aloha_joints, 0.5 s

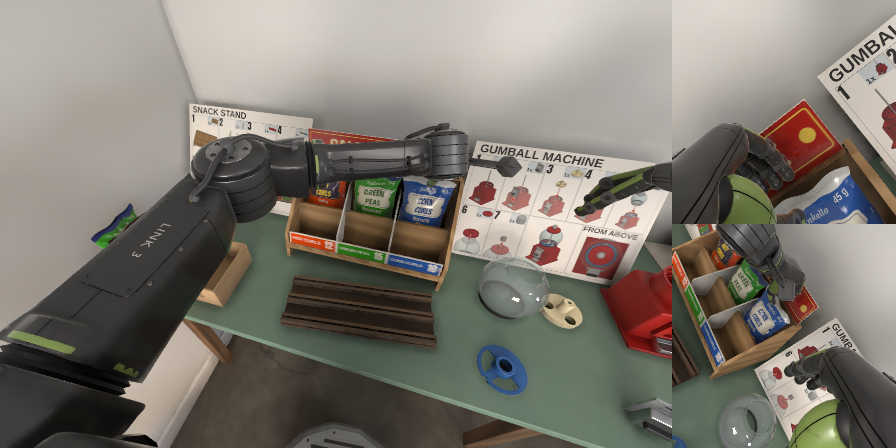R joints 111 85 -77 120 -77 81 -168, 377 -323 337, 0 1 -100, 89 46 0, 96, tips 15 -12 123, 21 106 124, 4 106 125, -13 107 122, -28 104 102. L joints 93 -3 -92 69 37 -68 77, 634 -129 236, 37 -4 -93, -92 12 -37, 27, tips 15 -26 124, 21 -68 125, 4 -67 125, -12 -68 122, -27 -70 109. Torso joints 460. Base. Head 9 45. Camera 103 9 582, 70 11 -71, 16 -99 0
[1.623, -0.057, -1.607, 1.199, 0.647, -1.189, 1.342, 0.28, 0.015, -0.026, 0.124, 0.021, -0.068, 0.125, 0.004, -0.067, 0.125, -0.012, -0.068, 0.122, -0.027, -0.070, 0.109, 1.935, 1.487, -1.339, 2.093, -1.347, 1.421, -2.935, 1.00, 0.015, -0.012, 0.123, 0.021, 0.106, 0.124, 0.004, 0.106, 0.125, -0.013, 0.107, 0.122, -0.028, 0.104, 0.102, 0.460, 0.000, 0.000, 0.000, 0.158, 0.787]

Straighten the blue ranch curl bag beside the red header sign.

[1.601, -0.067, -1.617, 1.189, 0.623, -1.180, 1.358, 0.28, 0.015, -0.025, 0.124, 0.021, -0.068, 0.125, 0.004, -0.068, 0.125, -0.012, -0.068, 0.122, -0.027, -0.069, 0.109, 1.935, 1.487, -1.339, 2.093, -1.347, 1.421, -2.935, 1.00, 0.015, -0.012, 0.123, 0.021, 0.106, 0.124, 0.004, 0.106, 0.125, -0.013, 0.107, 0.122, -0.028, 0.104, 0.102, 0.460, 0.000, 0.000, 0.000, 0.157, 0.787]
